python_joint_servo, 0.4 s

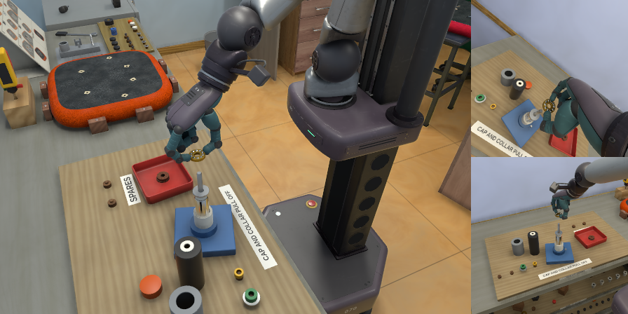R joints -77 14 -56 109 16 26 5, 484 227 1014, -2 10 -99, 98 19 0, 14, tips 18 26 107, 17 66 108, 6 45 63, -10 42 56, -22 42 51. Torso joints 618. Camera 596 759 1478, -25 -72 -65, -94 34 0
arm.servo_j([-1.350, 0.236, -0.978, 1.907, 0.274, 0.456, 0.089])
arm.gripper.move(0.014)
arm.move_thumb(0.018, 0.026, 0.107)
arm.move_index(0.017, 0.066, 0.108)
arm.move_middle(0.006, 0.045, 0.063)
arm.move_ring(-0.010, 0.042, 0.056)
arm.move_little(-0.022, 0.042, 0.051)
torso.move(0.618)

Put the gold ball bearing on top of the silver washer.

arm.servo_j([-1.342, 0.242, -0.965, 1.922, 0.283, 0.438, 0.083])
arm.gripper.move(0.000)
arm.move_thumb(0.018, 0.032, 0.104)
arm.move_index(0.019, 0.056, 0.105)
arm.move_middle(0.006, 0.045, 0.062)
arm.move_ring(-0.010, 0.042, 0.057)
arm.move_little(-0.021, 0.042, 0.051)
